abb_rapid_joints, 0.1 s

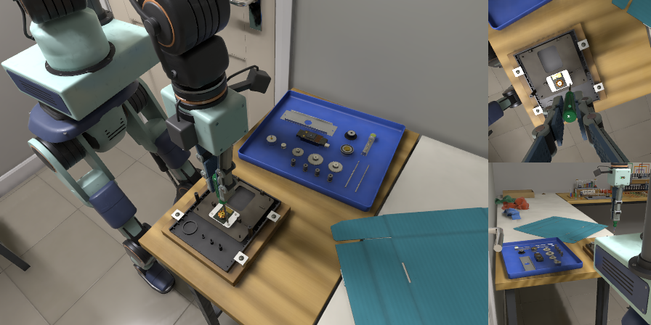R joints 20 26 9 111 -6 44 -87, 473 -102 165, 1 0 -100, 98 -19 1, 16. Torso joints 389. Base. Camera 701 -335 585, -39 52 -75, 84 54 -6
MoveAbsJ [20.5,25.7,9.1,110.6,-5.6,43.8,-87.5], vmax, fine, tool0;
g_MoveTo 16.1;
Set_torso [388.6];
Set_base [0.0,0.0,0.0];

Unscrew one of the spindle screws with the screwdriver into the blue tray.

MoveAbsJ [14.5,25.5,2.2,110.5,-1.5,43.7,-60.7], vmax, fine, tool0;
g_MoveTo 0.0;
Set_base [0.0,-0.1,0.0];
